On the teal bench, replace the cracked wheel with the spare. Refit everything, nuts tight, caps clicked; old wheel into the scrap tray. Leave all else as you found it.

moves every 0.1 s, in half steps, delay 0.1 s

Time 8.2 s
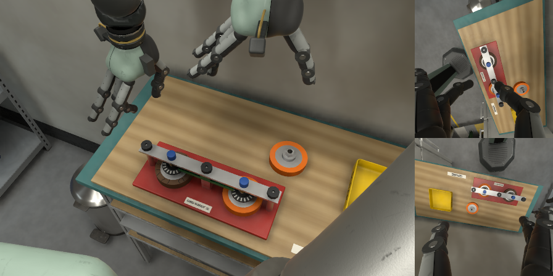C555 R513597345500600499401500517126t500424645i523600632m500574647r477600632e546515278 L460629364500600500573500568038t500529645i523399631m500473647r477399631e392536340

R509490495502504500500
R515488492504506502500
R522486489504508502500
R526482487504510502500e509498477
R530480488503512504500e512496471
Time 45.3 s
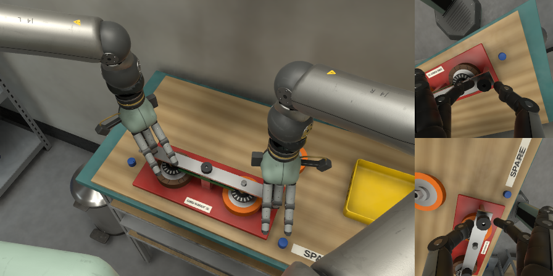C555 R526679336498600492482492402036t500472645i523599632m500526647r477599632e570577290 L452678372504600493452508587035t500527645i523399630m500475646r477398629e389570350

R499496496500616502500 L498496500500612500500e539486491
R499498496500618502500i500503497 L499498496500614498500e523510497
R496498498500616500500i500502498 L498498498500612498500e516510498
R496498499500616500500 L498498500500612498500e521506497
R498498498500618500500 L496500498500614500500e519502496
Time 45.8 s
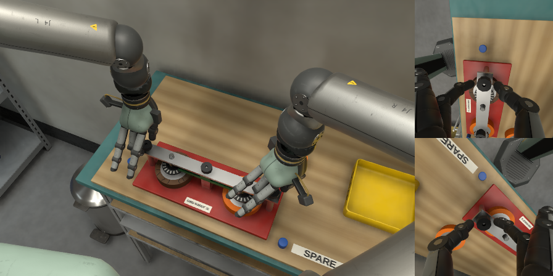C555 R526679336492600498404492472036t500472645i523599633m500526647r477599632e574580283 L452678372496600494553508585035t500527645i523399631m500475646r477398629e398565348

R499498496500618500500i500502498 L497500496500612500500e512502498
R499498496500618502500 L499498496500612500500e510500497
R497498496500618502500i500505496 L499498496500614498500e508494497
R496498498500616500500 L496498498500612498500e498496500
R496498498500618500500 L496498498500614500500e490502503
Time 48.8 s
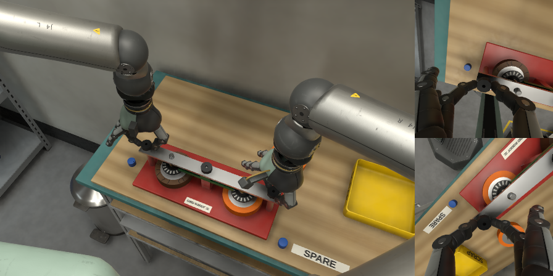C555 R526679336495600506446492584022t500480644i523588640m500519646r477592638e575583279 L452678372493600501599507486022t500521645i523415642m500481646r477414641e397567349

R498496498500388498500m500488496r500494504e494492513 L498498498500386502500r500506503
R498498500500388498500t500507498i500503498r500494504 L498496498502386500500i500504502
R496498499500390498500r500495503e491488521 L498498498502386500500e490520503
R496496498500390500500i500503498 L496498498500386500500m500513495r500502501
R498498498500388500500 L496496498500384502500e487510504
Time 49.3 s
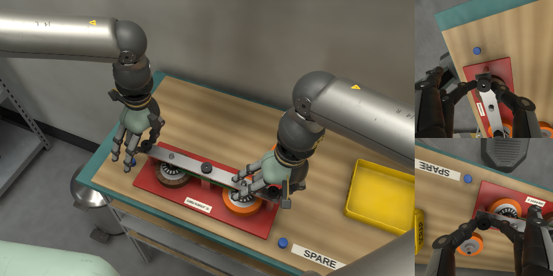C555 R526679336492600500400492495021t500480645i523586642m500519646r477585642e575581281 L452678372495600494559507580022t500521645i523421645m500481646r477421644e393575350

R496498498500390498500 L498498498500386502500
R496498498502390498500t500508497r500498501 L498498498500384500500e475520503
R496498498500390500500 L496498498500386500500e475514503
R496498498500390500500e484484528 L497496496500386500500e475510503
R496498498500390500500 L499496496500386500500
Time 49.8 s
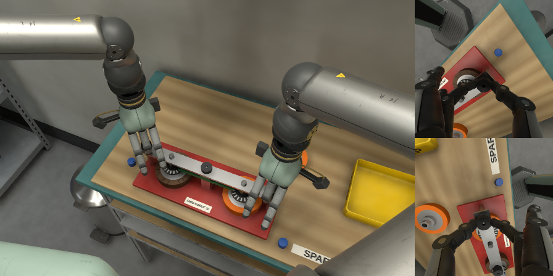C555 R526679336496600493453492412021t500480645i523585642m500518646r477583643e572579287 L451678372503600493457508590022t500521645i523422645m500481646r477422645e387579351

R497496496500388498500 L499498496500386500500
R497498496500390498500 L499498496500386502500
R499498496500388500500e486488516 L499498496500384502500e486526496
R499498496502392500500 L499498496500388500500
R499498496502396500500 L499496496500390500500e498514500
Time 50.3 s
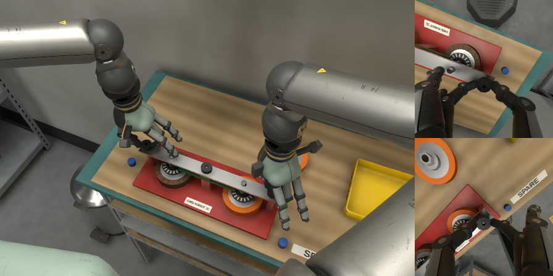C555 R526679336504600493552492415021t500479644i523585642m500518646r477582644e568575292 L451678372507600500400507505022t500521645i523422645m500482646r477422645e380586351

R498498498500394498500e493488509 L501498496500390500500e508498501
R496498498500396498500 L501498496500392502500e510492499
R499498496500394500500 L501496496500390500500e518486502
R499498496500394500500 L501498496500390500500e518488500
R499496496500396500500 L501498496500420500500
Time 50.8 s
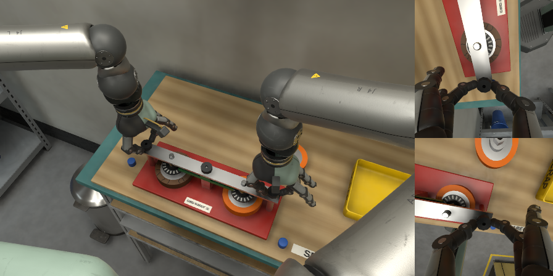C555 R526679336508600499600492497021t500480644i523585642m500519646r477582644e568572293 L451678372504600506444508417022t500521645i523422645m500482646r477422645e381586351

R498498498502392500500 L498498498500464500500
R498498498502418500500 L498498498500492500500
R498496498500464500500
hold
Rt500507498m500491497r500499500
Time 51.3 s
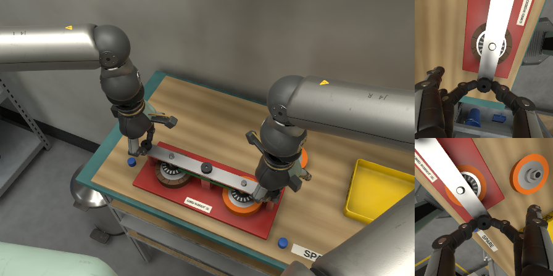C555 R526679336506600504580493560021t500480644i523585642m500519646r477582644e570570290 L451678372503600507468507406022t500521645i523422645m500482646r477422645e382586351

hold
Rr500498500
R498498498r500497501
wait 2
R500496498500502500500t500505499i500502499m500493498 L498498498502502500500t500494498m500509497e504490501
R500496498500506500500t500501500i500501500m500498500r500501500 L498498498502506500500t500498499m500503499e504482501
R498498498500508498500t500499500m500501500 L498498498500510500500t500501500m500499500e504482501
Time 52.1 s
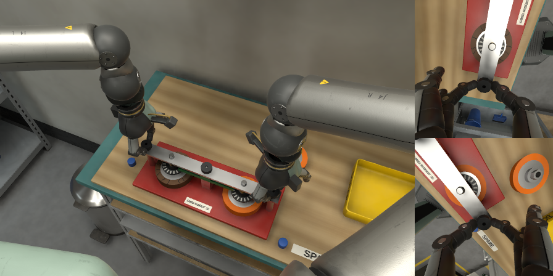C555 R526678336506600504580493559022t500480645i523585642m500519646r477578645e570570290 L451678372503600507467508406022t500521645i523422645m500482646r477422645e382585351

R498498498500518498500e493498509 L498498498500518500500e504486499
R498498498500556500500m500501500 L498498498500554500500t500501500m500499500
R498498500500594500500t500499500m500501500 L496498498500592500500t500501500e498478502
R496498501500614500500t500497500i500503498m500504500r500502498 L494498499500608498500t500503500m500497500
R498498502500618500500t500496500e492508515 L496498501498612498500t500505500m500496500e498472500
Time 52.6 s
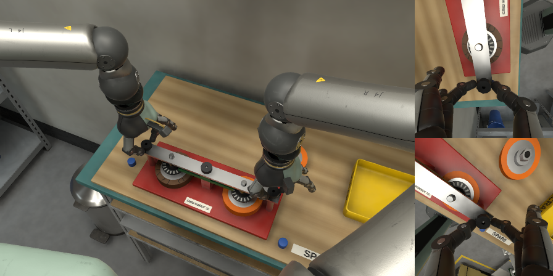C555 R527678335508600501597492521026t500477645i523585643m500521647r477580644e569571291 L452678372505600506432507427026t500523645i523422645m500479646r477422645e382580351

R498498500500614500500t500496499 L496500501498610500500t500503500i500495498r500495498
R498498498500614500500t500498500i500507496m500502500r500509495 L498498500500610500500t500502500i500486492r500486492
R500500498500616500500i500512491r500514492 L498498498500610498500i500486492m500499500r500486492
R500498498500616500500i500509493r500513492e504512497 L498498498500610498500i500487492m500499500r500487491
R498498498500616500500i500511491r500510493 L496496499500612498500i500488491r500488491
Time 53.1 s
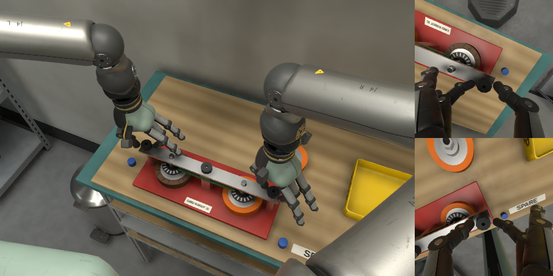C555 R526678336505600494563492423034t500473645i523590639m500525647r477588639e568574292 L452678372507600498403508522034t500527645i523411640m500476646r477411640e384573351

R498498500500616500500i500509493r500508494 L496498498500612500500i500491493r500490492
R498498498500616500500r500507495e510514487 L498498500500612500500i500496496
R498498498500616500500 L500498500500614498500i500496496
R499498496500618500500r500502498 L498498498500614498500i500497497r500498499
R499498496500618500500e511510479 L498498498500614500500e533500494
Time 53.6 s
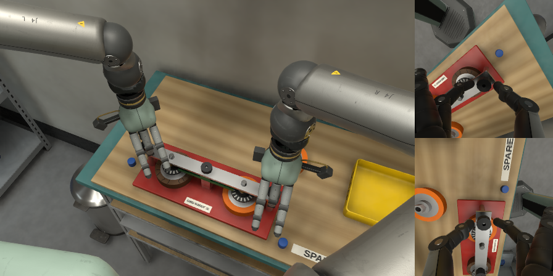C555 R526678336497600493461492408034t500473645i523602629m500525647r477602630e571578288 L452678372502600493471508596034t500527645i523400631m500475646r477399630e393565349

R498498498500618502500 L498498498500614500500e523510497
R498498500500618502500 L497500496498612498500e521506497
R496498498500618500500 L496498498500612498500e519502496
R497498496500616500500 L498498498500612500500e519504496
R499498496500618500500 L499498496500614500500e517500496
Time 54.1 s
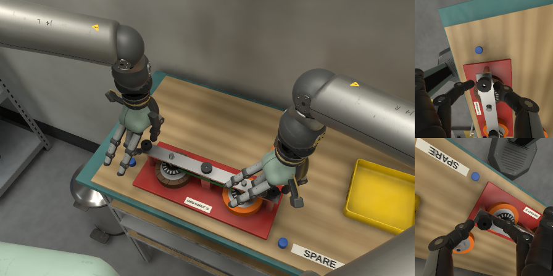C555 R526678336492600499401492494034t500473645i523602630m500525647r477602629e574581282 L452678372495600494569508572034t500527645i523398629m500475646r477397629e398565348

R498498498500618500500 L498498498500614498500e510498497
R496498498500618502500 L498498498500614498500e504498499
R496496498500618502500 L496500498500614500500e498498500
R497498496500616500500 L496498498500612500500e498496500
R496498498500618500500 L496498498500612498500e488498502
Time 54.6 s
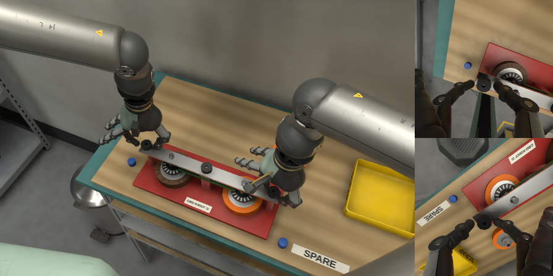C555 R527678335496600507450492586034t500473645i523602630m500525647r477602629e576583279 L452678372492600502596508473034t500527645i523398629m500475646r477397629e400564348

R496498499500618500500 L496500498500612498500
R494498499500614500500 L496500498498608500500e496482498
R496498498500572500500 L496498498500568500500
R498498498500528500500 L496498498500526500500
hold
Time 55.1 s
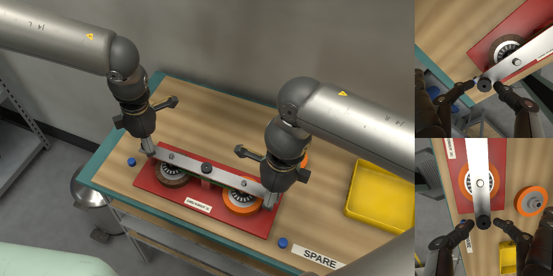C555 R526678336503600507543492590034t500473645i523602630m500525647r477602629e574585282 L451678372497600507536508407034t500527645i523398629m500475646r477397629e398560348

L498498498500500498500
L498498498
hold
hold
hold
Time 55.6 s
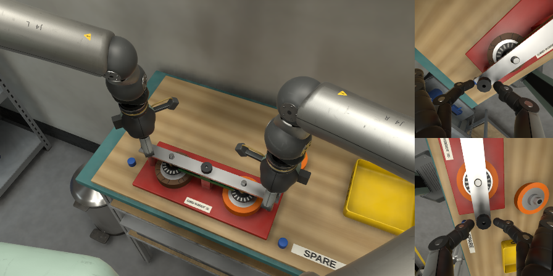C555 R526678336504600507545492589034t500473645i523602630m500525647r477602629e574585282 L451678372498600507534508406034t500527645i523398629m500475646r477397629e397560348

Rt500503500m500497500 Lt500496500m500503500
Rt500505500m500495500 Lt500495500m500505500
Rt500505500m500495500 Lt500495500
Rt500505500m500495500 Lt500495500m500505500
Rt500505500m500495500 Lt500499500m500505500
Rt500505500m500499500 Lt500499500m500501500
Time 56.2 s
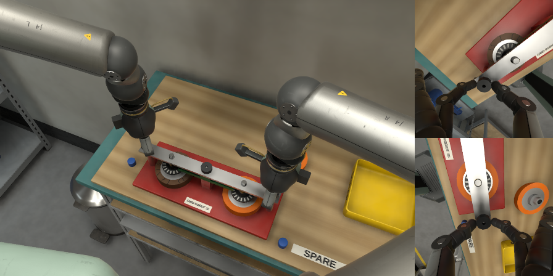C555 R526678336504600507545492589024t500478645i523602630m500520647r477602629e574585282 L452678372498600507534508406025t500522645i523398629m500480647r477397629e397560348

Rt500503499m500494498r500499501 Lt500496498i500501501m500505498r500501501
Rt500505498i500497502m500489496r500497503 Lt500492497i500505504m500510496r500504503
Rt500508497i500493506m500485495r500494505 Lt500490496i500506505m500513495r500506505
Rm500486495r500494505 Lt500491497i500506505r500506505
R498498498500480500500t500509497i500494505m500486495r500494505 L498498498500478500500i500506505m500512496r500506505
R498498498500436500500i500494505r500494505 L498498498500434500500i500507505r500506505
R498498498500402500500i500494504r500493505e505490491 L498498498500400500500i500507505r500507505
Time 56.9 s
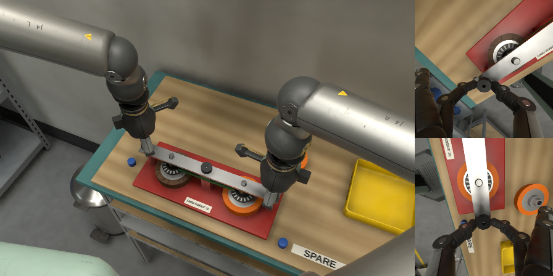C555 R526678336503600507540492592022t500480645i523596635m500519647r477596634e574585282 L452678372497600507540508409022t500521645i523405635m500481646r477404635e397560348

R498498498502392500500i500495503r500493504 L498496498500388502500i500507504
R498496498502390500500r500493504 L498496498500386502500i500507504
R498496498500390498500i500501499r500493504 L498498498502384500500i500507504r500503502
R498498498500390498500r500493504e497490508 L498498500502384500500i500507504r500504502
R498498498500390498500r500493503 L498496500500386500500
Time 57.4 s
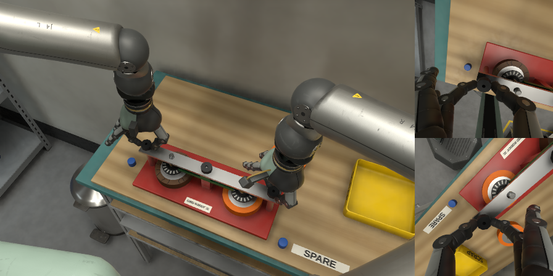C555 R527678336496600506446492584021t500480645i523585643m500519647r477586641e576583279 L452678372492600501599508487022t500521644i523415642m500481646r477411640e396570349

R499498496500388500500 L498496498500386502500e498528504
R499498496500388500500r500496502 L498498498500386502500i500502501r500504502e498512504
R499498496500390498500 L498498498500386500500e490508503
R499498496500390498500 L496496498502386500500e484510500
R499498496500390498500 L496496498500386502500i500501500r500503501
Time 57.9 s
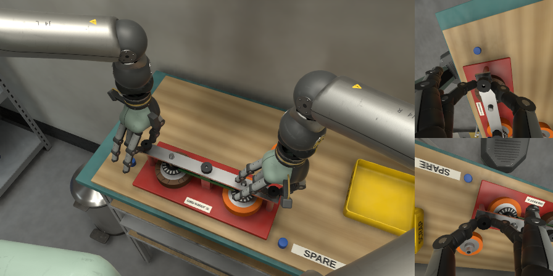C555 R526678336492600500400492495021t500480645i523584643m500519647r477578645e574581282 L452678372496600494558508581022t500521644i523420645m500481646r477417643e393576350

R499498496500390498500 L496498498500386502500e483512504
R499498496500390500500 L498498498500384500500i500501500r500503501
R499498496500392498500 L499496496500386500500
R499498496500390498500e484484528 L497498496500386500500e473526503
R501498496500388498500 L499498496500386502500
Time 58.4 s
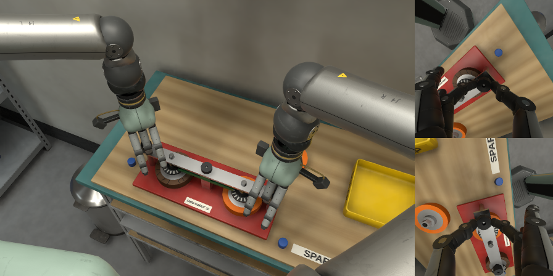C555 R526678336496600493453492412021t500480645i523584643m500519647r477578645e571579288 L451678372503600493456508589022t500521645i523422645m500481646r477421644e385581351

R501498496500388498500 L499498496500384502500
R501498496500392498500 L499498496500386500500
R501498496500390498500e490482517 L499498496500386500500
R501498496500394498500 L501498496500388502500e496506498
R500498498500396498500 L501498496500390502500e506498501
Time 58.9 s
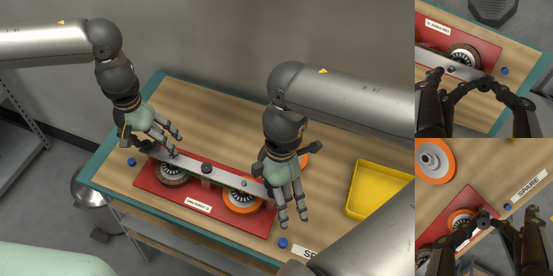C555 R526678336504600493552492415021t500480645i523584643m500518646r477577645e568574292 L451678372508600500400508503022t500521645i523422645m500481646r477421645e379588351

R500498498502396500500 L501498496500392502500e510492501
R500498498502394500500 L501496496500390500500e512486502
R500498498500394498500 L501498496502390500500e514490500
R500498498500394498500 L501498496500402500500
R500498498500392500500 L500498498500440500500
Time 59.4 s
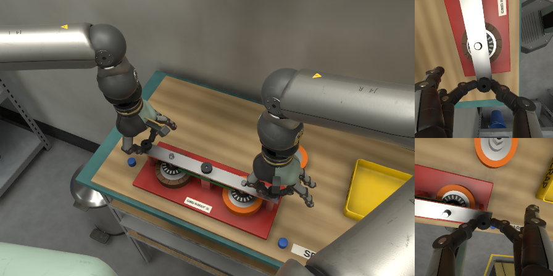C555 R526678335508600499600492497021t500479645i523584643m500518646r477577645e568571292 L451678372504600507446508416022t500521645i523422645m500481646r477421645e381586351

R498498498502402500500
R498498498502440500500
R498498498500480500500
L498498498
hold
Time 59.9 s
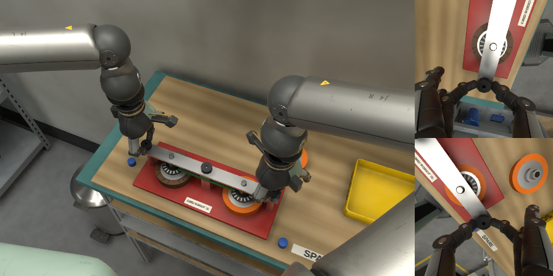C555 R526678335506600505580492560021t500480645i523584643m500518646r477577645e570570289 L451678372502600507470508405022t500521645i523422645m500482646r477421645e382587351

Rt500506498i500504498m500491497 Lt500494498m500508497e504492501
R498498500500504500500t500502499i500501499m500497499 L498498498500504500500t500498499m500503499
R498498500500506500500t500499500i500499500m500501500 L498498498500506500500t500501500m500499500e504488501
R498498498500508500500i500499501 L498498498500508500500e504484501
R496498498500520500500t500499500m500501500 L498498498500520500500t500501500e502480500
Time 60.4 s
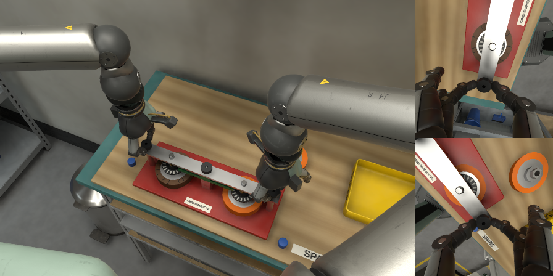C555 R526678336506600504581493558024t500478645i523584643m500519647r477577645e570570290 L451678372502600507468508406024t500522645i523422645m500480646r477421645e382585351

R496498499500556500500t500499500m500501500 L498498498500560500500t500501500m500499500
R498498500500590500500t500496500i500502499m500503500r500505498 L496498499500598500500t500504500m500497500
R498498500500602500500t500494500i500509494m500506500r500512493e490506517 L494498499500612498500t500504500m500496500e492474503
R496498499500604500500m500504500r500516490 L496498499498614498500i500498499r500498499
R498498500500602500500t500498500i500512491r500516489 L496498499498612500500i500488494r500488494
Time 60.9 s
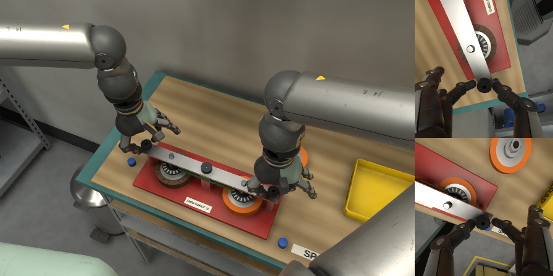C555 R526678336507600500600493502031t500475645i523587641m500523647r477582643e569571292 L452678372506600505418508444030t500525645i523422645m500477646r477421645e381579351

R500498498500602500500i500508494r500511492 L498498500500612498500i500486492r500483490
R500498498500602500500i500505496r500508495e498510504 L498498498500612498500i500486492m500499500r500484490
R498498498500606500500i500504497r500505496 L498498500500616498500i500487491r500488491
R498498498498606500500i500505496r500504497 L498498500500616500500i500490492r500492493
R498498498498606500500i500505495e502510496 L496498499500616500500i500494494r500495496e541468495
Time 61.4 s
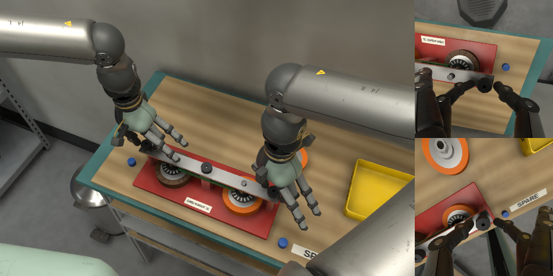C555 R526678336504600494557493418035t500472645i523597634m500525647r477600631e569575292 L452678372507600496411508546034t500527645i523404635m500475646r477403634e384573351

R498498498500606500500 L498498498500616498500i500496496r500497497
R498498500502606500500 L498498498500616498500i500498498
R498500498500606500500 L498500498500616500500r500499499e552470486
R498498498500604500500e508510485 L498496500500616500500
R498496498500606500500 L498498498500616498500i500498498e529498494
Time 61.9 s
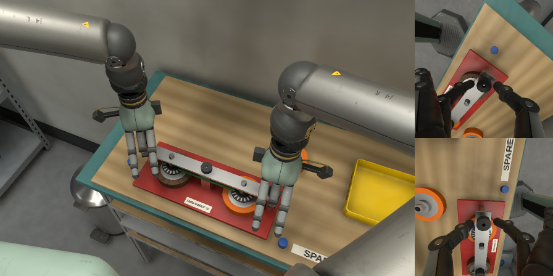C555 R526678336497600493463492408035t500472645i523602629m500525647r477602629e571578288 L452678372500600492500508600035t500527645i523402634m500475646r477398629e395564349

R499498496500606502500 L498498498500616498500e506524503
R496498498500608502500 L494500497500616500500e506526503
R498496498500608500500 L496498498500618500500e514506498
R498498498500606500500 L499498496500616500500e515496496
R499498496500598500500 L499498496500616498500e504498499
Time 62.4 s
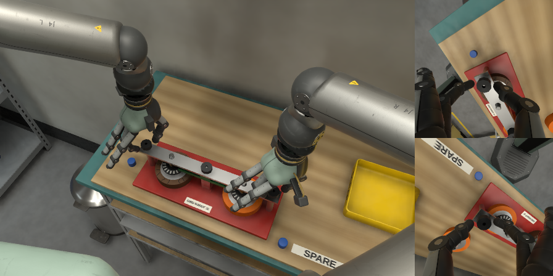C555 R526678336492600499402492482035t500472645i523602629m500525647r477602629e574581282 L451678372493600497589508545035t500527645i523404635m500475646r477397629e399565348

R499498496500562500500 L497498496498616498500e500500500
L496498498500608500500e498496500
R496498499500502500500 L496500499500568500500
R496498499 L496500498500524500500
hold
